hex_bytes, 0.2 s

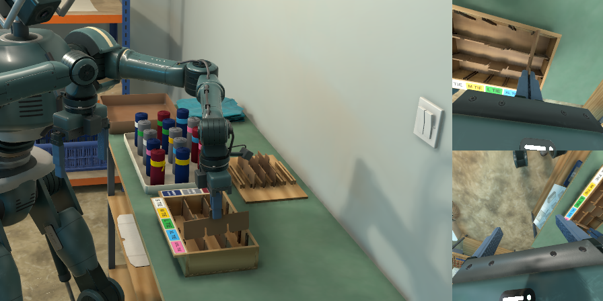R -269 631 1341, 0 100 0, 59 0 81, 110. L 24 790 1443, 8 100 2, 28 0 -96, 2. Base. Camera 921, 2 40 92, 100 -6 0

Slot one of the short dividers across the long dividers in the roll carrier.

8008008008008008000007DF80B847800800800FFA800800800
